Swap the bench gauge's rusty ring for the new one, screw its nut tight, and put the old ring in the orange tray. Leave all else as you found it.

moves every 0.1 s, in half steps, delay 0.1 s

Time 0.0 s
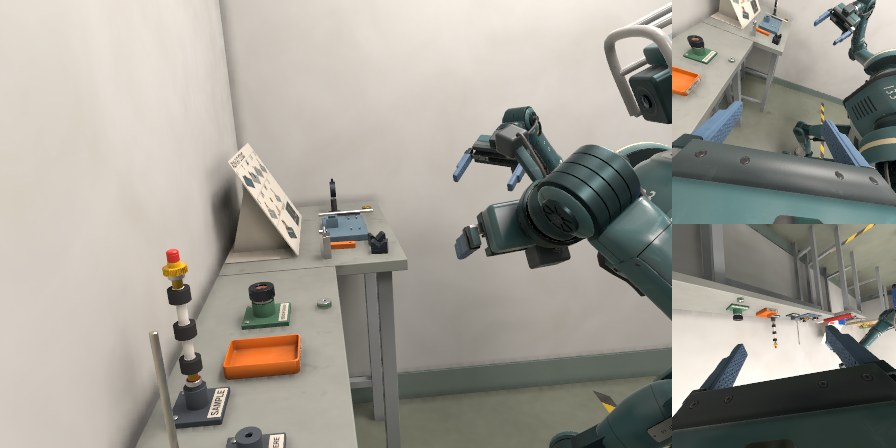C515 R571559525443549434579510439110e649583594 L549553407497547588599492508110e599580335

hold
R500496500 L500496500
R500486500e500486500 L500486500e500486500
R500474500e502474500 L500474500e500474500
R500464500e500464500 L500464500e500464500
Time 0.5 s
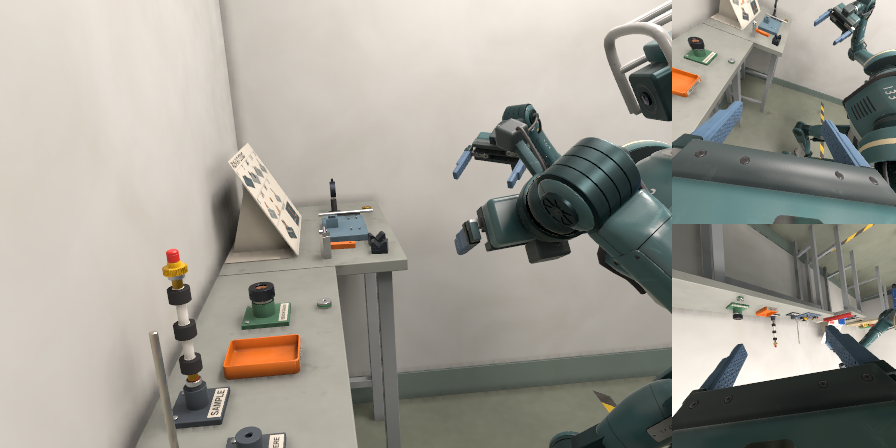C515 R571556525443549434579510439110e649581594 L549551407497547588599491508110e599578334

R500456500e496458500 L500456500e500456500
R500448500e494454500 L500448500e498448498
R500450500e496454500 L500450500e498450500
R500458500e500456500 L500456500e500458500
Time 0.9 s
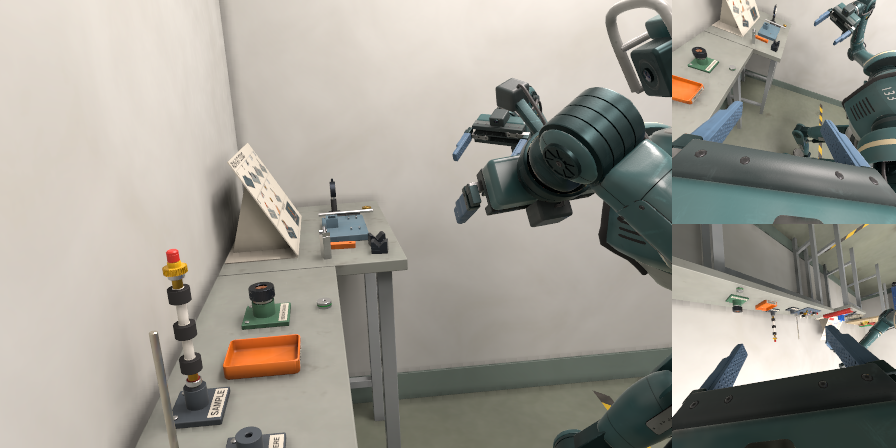C515 R572546525443549434579510439110e648572594 L549540407497547588599492508110e599568334

R500460500e502460500 L500460500e500460500
R500460500e500460500 L500462500e500462500
R500460500e500460500 L500460500e500460500
R500460500e500460500 L500460500e500460500
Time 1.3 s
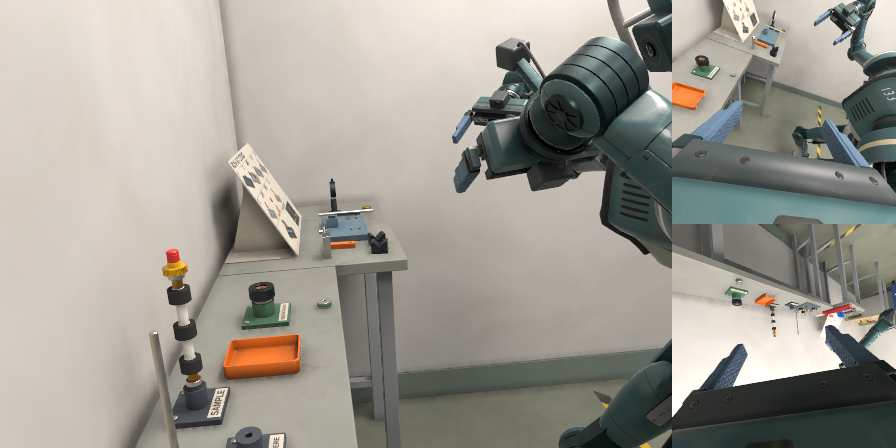C515 R571537526443549434579510439110e648563594 L549531407497547588599491508110e599559334

R500462500e500460500 L500462500e500462500
R500464500e500464500 L500464500e500464500
R500462500e500464500 L500464500e500464500
R500462500e500462500 L500462500e500462500
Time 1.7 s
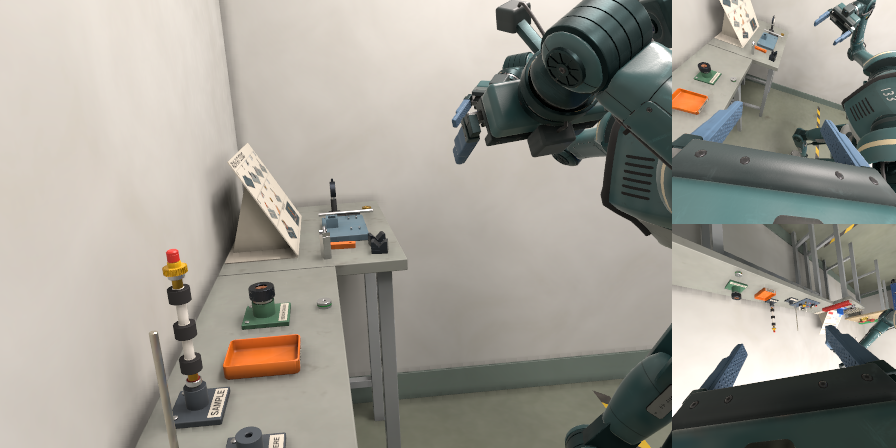C515 R571528526443549434579510439110e648554594 L549522407497547588599491508110e599550334

R500466500e502464500 L500466500e500464500
R500468500e502466500 L500468500e500468500
R500476500e506470498 L500476500e502476502
R500488500e508482498 L500488500
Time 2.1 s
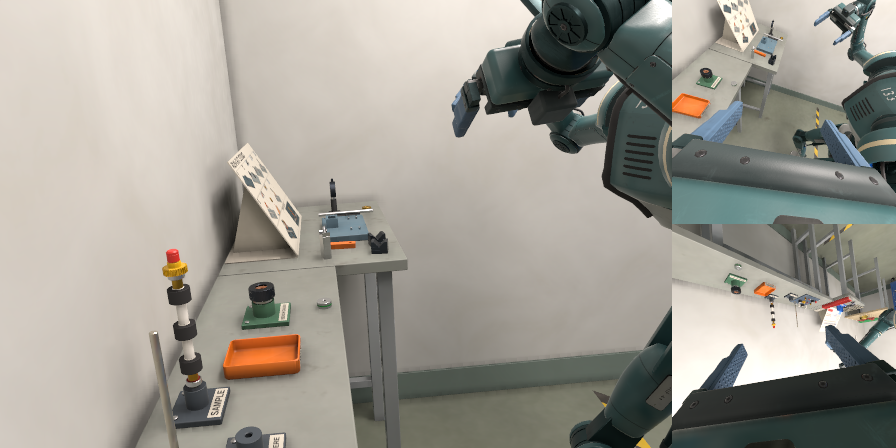C515 R571521526443549434579510439110e648546594 L549515407497547588599492508110e599542334

hold
hold
hold
R500498500
hold
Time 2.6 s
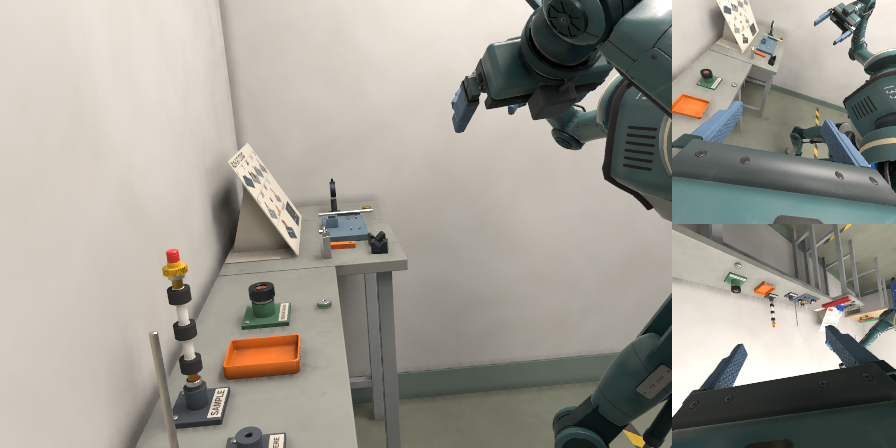C515 R571520526443549434579510439110e649544594 L549514407497547588599492508110e599541335

B504500501
B514501505
B526501509
B538502513
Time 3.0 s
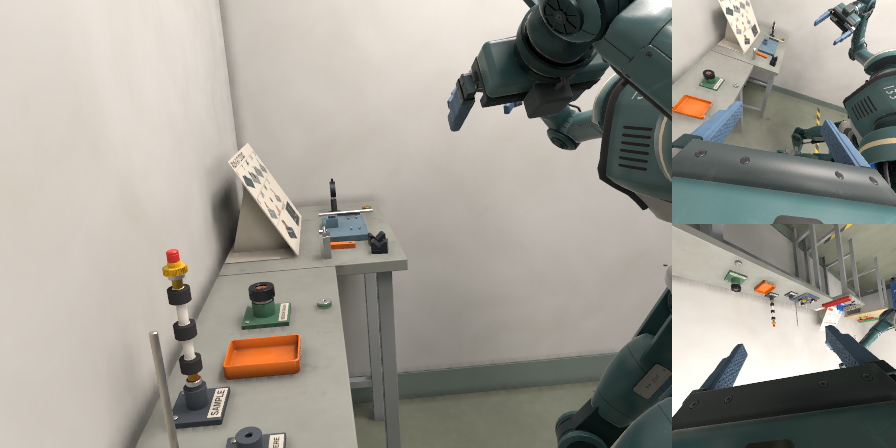C515 R568520525443549434579510440110e646544594 L547514407496547588599492509110e597541335

B548502516
B555503519
B560504521
B562504521
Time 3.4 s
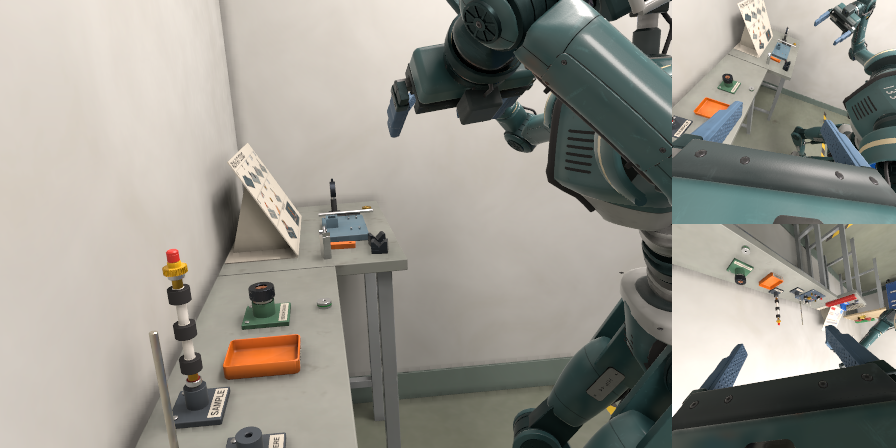C515 R542520526447549431582510444110e619544598 L527514406491547588599492514110e584541337

B561503521
B558503520
B553503518
B545503515
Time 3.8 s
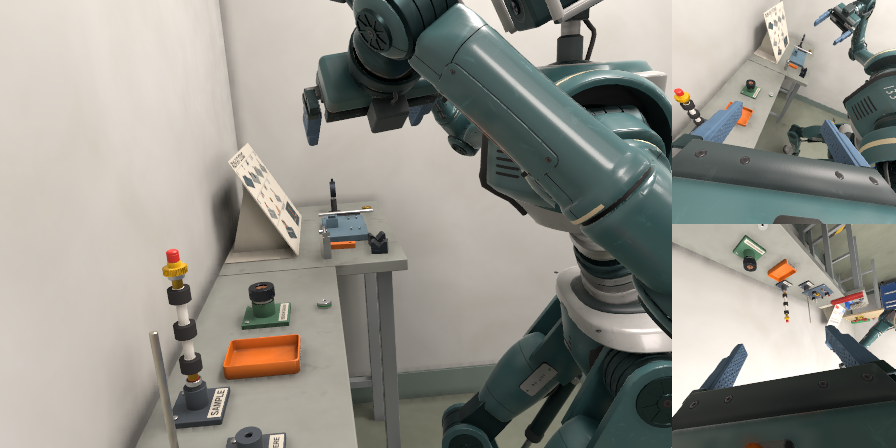C515 R511520524452549428586510449110e583544601 L504514404486547587598491520110e565541338

B535502512
B524501509
B512500504
hold
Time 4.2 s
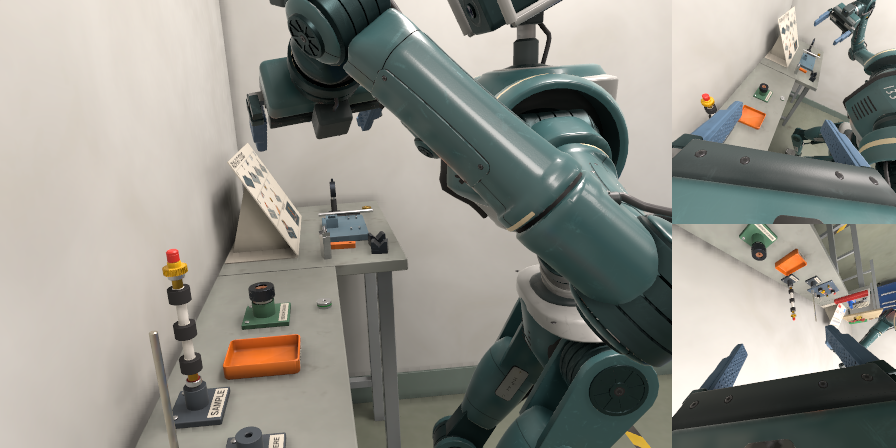C515 R495520522454549426587510452110e562544601 L492514402483547587597491524110e554541338

hold
hold
hold
hold
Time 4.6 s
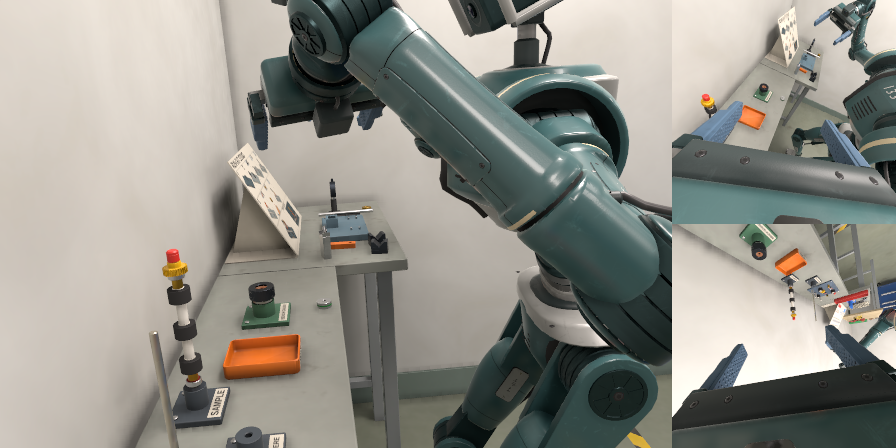C515 R496520522454549426587510452110e561544602 L493514402483547587597492524110e553541338

hold
R500500500500500500495
R492506498500504496500
R480514495500510494486
